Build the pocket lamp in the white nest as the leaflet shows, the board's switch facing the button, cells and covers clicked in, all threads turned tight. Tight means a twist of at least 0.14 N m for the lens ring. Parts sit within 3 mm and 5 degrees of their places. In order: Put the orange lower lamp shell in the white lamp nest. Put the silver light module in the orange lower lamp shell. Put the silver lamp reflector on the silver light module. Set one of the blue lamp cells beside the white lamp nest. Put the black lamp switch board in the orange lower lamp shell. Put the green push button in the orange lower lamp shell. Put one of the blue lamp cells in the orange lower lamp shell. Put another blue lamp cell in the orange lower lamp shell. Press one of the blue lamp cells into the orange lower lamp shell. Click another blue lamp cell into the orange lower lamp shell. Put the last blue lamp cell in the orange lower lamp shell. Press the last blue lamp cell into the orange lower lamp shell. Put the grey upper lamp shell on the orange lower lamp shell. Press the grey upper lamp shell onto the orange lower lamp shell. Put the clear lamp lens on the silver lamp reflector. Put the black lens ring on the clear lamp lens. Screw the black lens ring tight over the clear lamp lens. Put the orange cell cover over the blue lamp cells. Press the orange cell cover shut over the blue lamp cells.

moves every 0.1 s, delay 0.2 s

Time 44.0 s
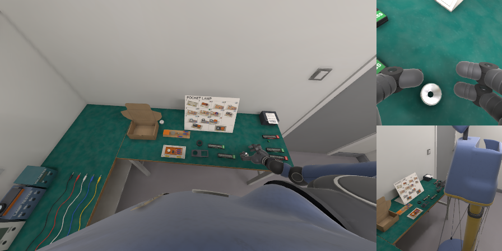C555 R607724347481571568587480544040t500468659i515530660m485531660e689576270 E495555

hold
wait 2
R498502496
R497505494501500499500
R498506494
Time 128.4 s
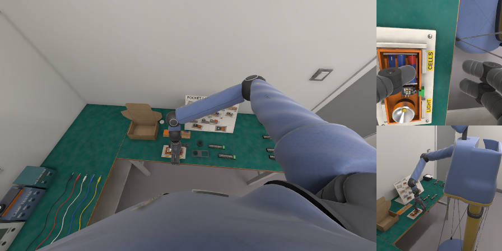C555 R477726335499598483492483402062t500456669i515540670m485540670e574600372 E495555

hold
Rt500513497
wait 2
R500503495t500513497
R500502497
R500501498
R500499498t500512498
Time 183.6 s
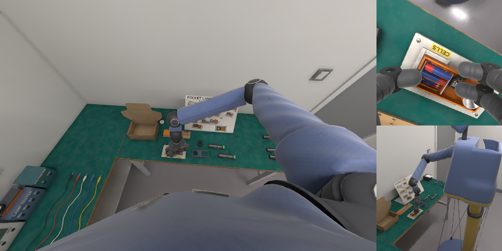C555 R478726344498600499406498465044t500466659i515532660m485533660e577604370 E495555

R499499499500501500500
hold
hold
hold
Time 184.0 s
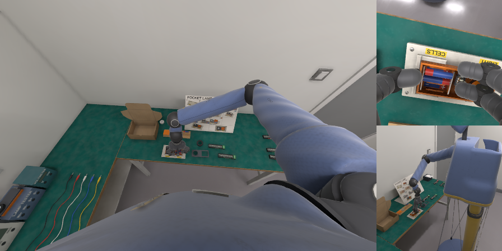C555 R478726343498600500400498494044t500466659i515532660m485533660e578605370 E495555

hold
R500503499
R500507499501499500500
R499506499
R499504499
R499502499
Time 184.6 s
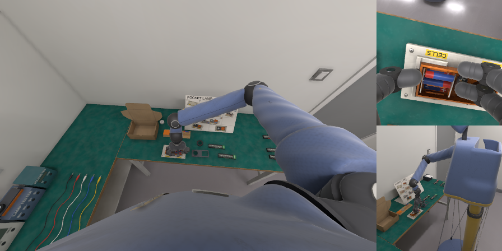C555 R478728343498600500400498493044t500466659i515532660m485533660e578606369 E495555

R499501499
hold
Rt500503500i500495500m500495500
hold
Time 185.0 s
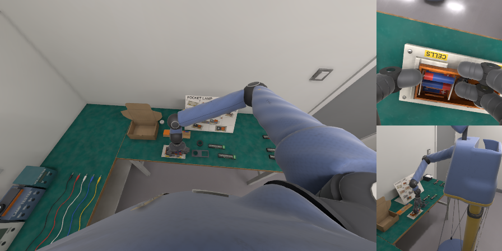C555 R478729343498600501400498492044t500466659i515532660m485533660e578607369 E495555

Rt500505500i500495500m500495500
Rt500502499i500500499m500500499
Rt500503498i500499499m500499499
Rt500503498m500498499
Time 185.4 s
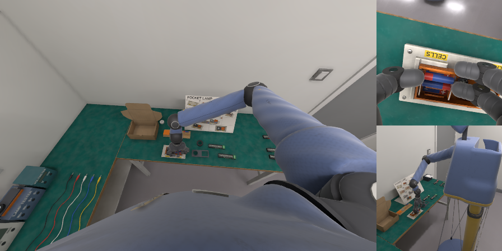C555 R478729343498600501400498492037t500469659i515528660m485528660e578607369 E495555

hold
Rt500502500i500499500
Rt500501500i500499500
Rt500500501i500499501m500499501
Rm500499500
Ri500500501
Rt500498500i500502500m500502500
Rt500496501i500504500m500504501
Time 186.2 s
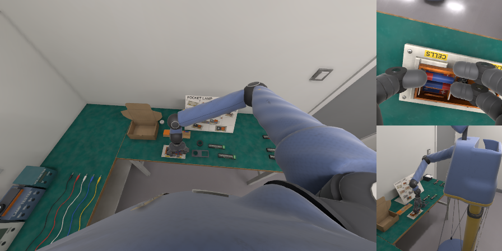C555 R478729343498600501400498492031t500473658i515527660m485526660e578607369 E495555

Rt500495501i500504500m500505501
Rt500495501
hold
Rt500499500m500501500
hold
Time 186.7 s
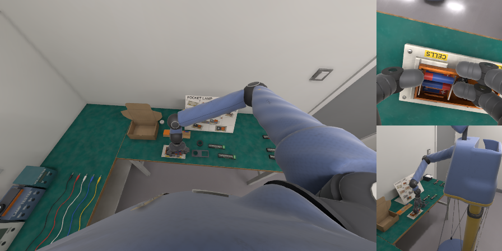C555 R478729343498600501400498492040t500468659i515531660m485530660e578607369 E495555

hold
R499500499
R499501499
hold
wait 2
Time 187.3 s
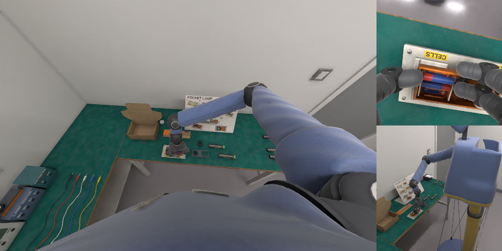C555 R478730343498600501400498492041t500467658i515531660m485531660e578607369 E495555

hold
hold
hold
R499498499
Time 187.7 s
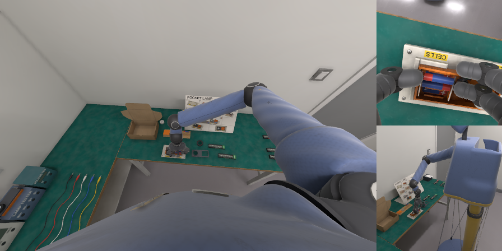C555 R478730343498600501400498492041t500467658i515531660m485531660e578607369 E495555

R499497499500500499500
hold
R499498499
hold
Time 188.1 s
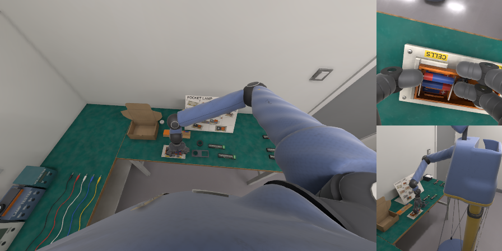C555 R478729343498600500400498492041t500467658i515531660m485531660e578607369 E495555

Rt500501500i500499500m500499500
hold
Rt500501500
Rt500501500
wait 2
R499500499
hold
Rt500502499i500498499m500498499
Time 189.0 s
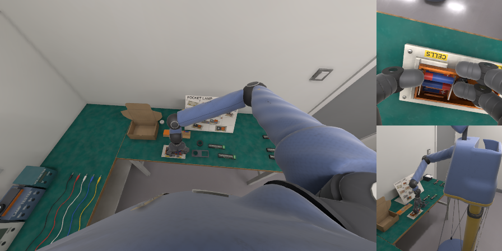C555 R478729343498600500400498492039t500469658i515530660m485530660e577607369 E495555

Rt500502500i500498500m500498500
Rt500501500m500498500
Rt500503499i500498499m500497499
Rt500504499i500497499m500496499
hold
Rt500505498i500497499
Rm500495498
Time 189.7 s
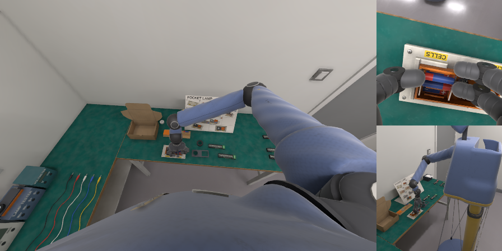C555 R478729343498600500400498492035t500471658i515527659m485529660e577607369 E495555

Rt500503499i500499500m500496499
R499498499t500502499i500501501
R499496499m500497499
R499494499t500501500i500502501
R499492499m500498499
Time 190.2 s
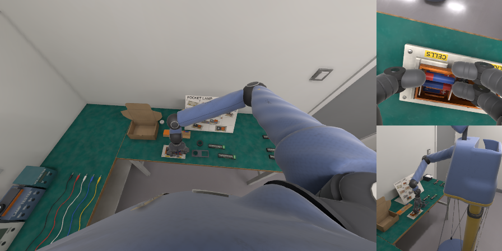C555 R478729343498600500400498492033t500471658i515525659m485529661e577607369 E495555

R500492499t500499501i500502501m500501500
R500492499m500501500
Rt500499500
hold
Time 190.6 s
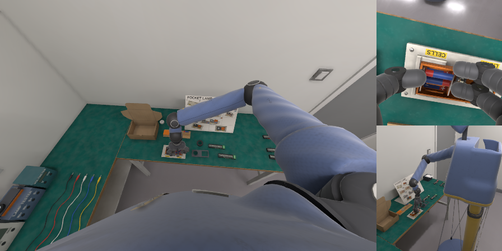C555 R478726343498600501400498492033t500471659i515527660m485527660e578605370 E495555

hold
hold
R499502499500501500500t500498500i500503500m500502500
R498505499
R498505499m500502500
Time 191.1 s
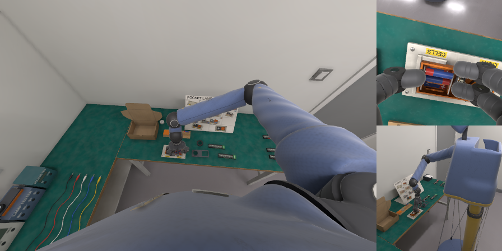C555 R478725343498600500400498493034t500471659i515527660m485528660e578605370 E495555

R499504499
R499504499
R499503499
R499501499
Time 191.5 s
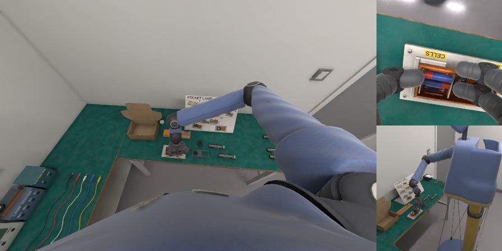C555 R478728343498600500400498493038t500469659i515530660m485530660e577607369 E495555

R499500499
R499500499
hold
hold
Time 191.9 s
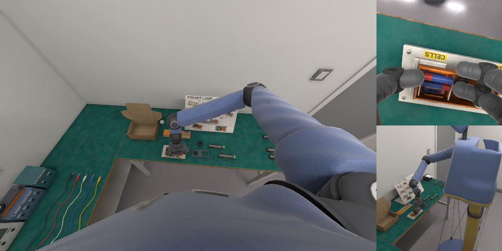C555 R478729343498600500400498493038t500469659i515530660m485530660e577608369 E495555

R500496499
R500493499500498500500t500505500i500496500m500496500
R499492500500488500500t500513500i500488500m500488500e499488505
R499493501501476500500i500488500
R498495501501467499500t500499499i500499499m500500499
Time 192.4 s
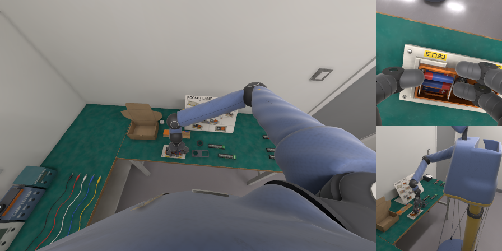C555 R478728343498600500400498492037t500470659i515530660m485529660e578607369 E495555

R499498500500462499500t500503497i500496497m500496498
R499498502500460499500t500499500i500496500m500496500
R500499501500460500500t500502501i500496501m500496501e493485506
R499499501500460500500t500503501i500497501m500497501
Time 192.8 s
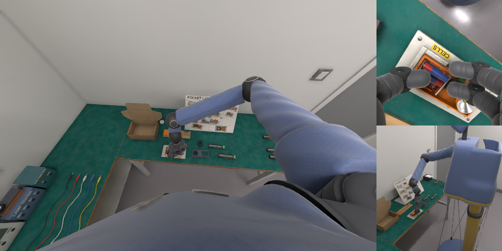C555 R477726344499600500415499447022t500477658i515521659m485522659e575601372 E495555

R499499501500461500500t500505498i500497498m500497498
R499500502500462500500t500511495i500492496m500491496e492486505
R500501501500466499500t500501500i500498500m500498500
R499500500500480500500t500504498i500495499m500495499
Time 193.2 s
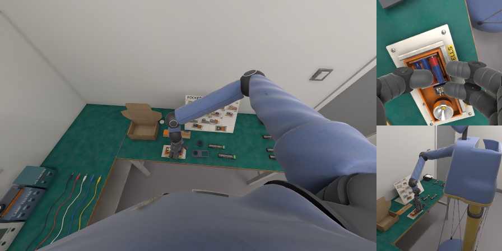C555 R477726345499600500461499408012t500482658i515516659m485516659e571595375 E495555

Rt500495504i500504503m500504503
Rt500497503m500504502
R499499499500500500500i500504502
hold
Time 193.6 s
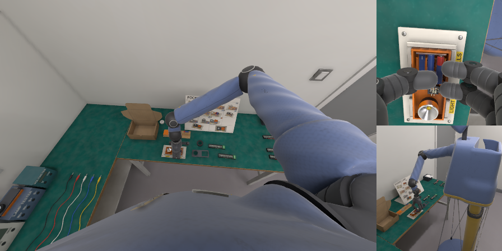C555 R478727345500600499493499400003t500486656i515512658m485512658e569591376 E495555

Rt500499500
hold
hold
R500502498
R501505498
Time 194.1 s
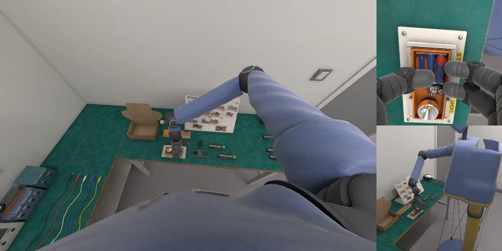C555 R478727345500600499493499400011t500483659i515516660m485516660e569591376 E495555

R500506498
R499505499
R499503499
R500502499
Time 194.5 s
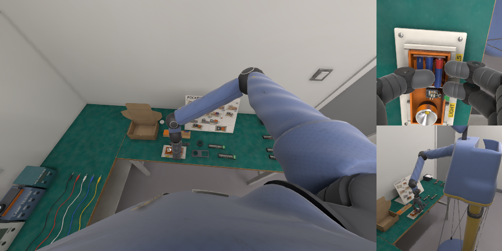C555 R478729345500600499493499400011t500482659i515516660m485516660e569593375 E495555

hold
hold
hold
Ri500501500
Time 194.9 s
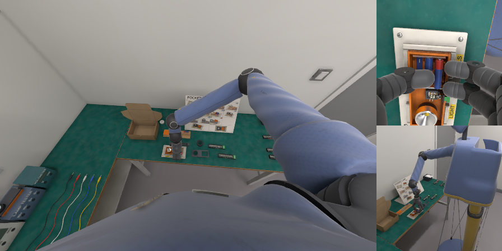C555 R478730345500600499493499400011t500482659i515516660m485516660e569593375 E495555

hold
hold
Ri500501501
hold
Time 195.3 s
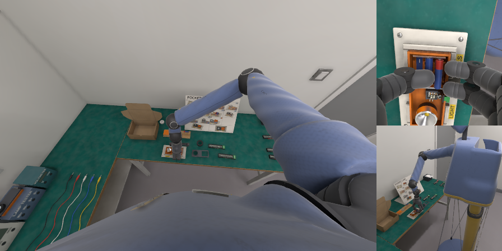C555 R478730345500600499493499400011t500482658i515516660m485516660e569593375 E495555

Rt500503501i500498501m500497501
Rt500505500i500496500m500495500
Ri500495500
Rt500504500i500495500m500495500
Rt500499500i500496500m500495500
Ri500501500m500500501
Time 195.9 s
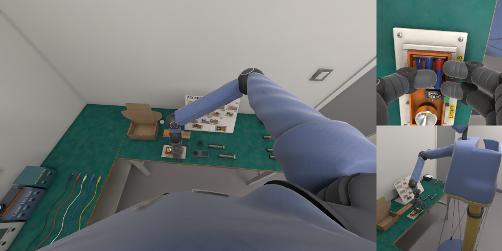C555 R478730345500600499493499400004t500486659i515513660m485512660e569593375 E495555

Rt500502498i500499499m500499499
Rt500503498
Rt500504498m500499499
Rt500503499
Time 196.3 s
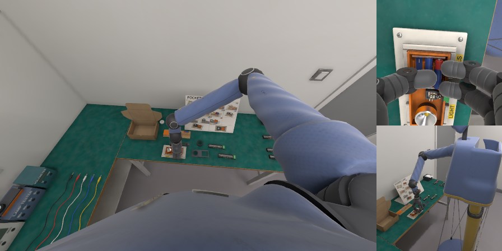C555 R478730345499600499493499400003t500485658i515511659m485511659e569593375 E495555

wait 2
R499499499i500498500
R499497499
R500495499
R500493499i500498499m500498500
R499492499t500502499i500498499m500498499
R499493499t500502501i500498501m500498501
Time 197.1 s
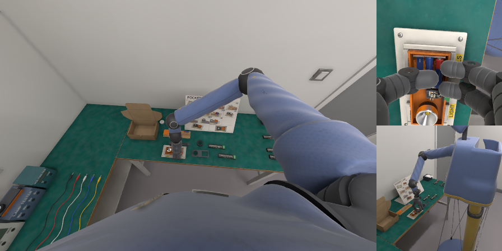C555 R478729345500600499493499400000t500488657i515510660m485510659e569593375 E495555

R499495499t500503501i500497501m500497501
Rt500499501i500501501m500501501
Rt500502499i500498499m500498499
Rt500503499i500497499m500497499
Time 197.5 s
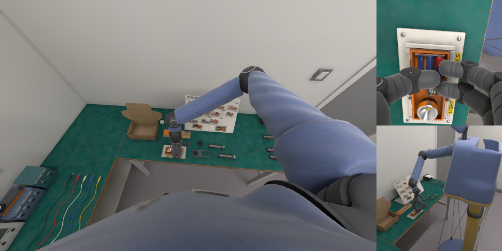C555 R478727345500600499493499400000t500490658i515508660m485508660e569591376 E495555

Ri500497499m500497499
Rt500502499i500498499
Ri500498499
Rt500500499i500500499m500501500
Rt500495500i500505500m500505500
Rt500491501i500509501m500509501
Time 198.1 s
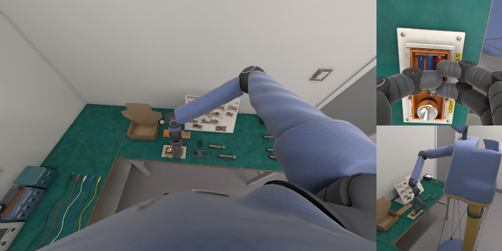C555 R478727345500600499493499400000t500492657i515506659m485506659e569591376 E495555

Rt500491502i500509501m500509501
hold
hold
hold
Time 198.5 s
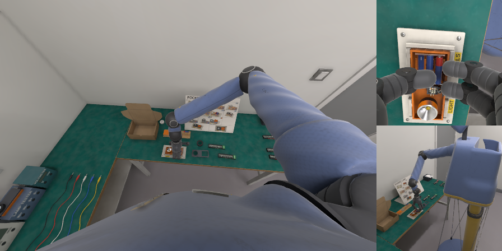C555 R478727345500600499493499400008t500483658i515514660m485515660e569591376 E495555

hold
R499501499
R499504499
R499505499
R499504500499500500500
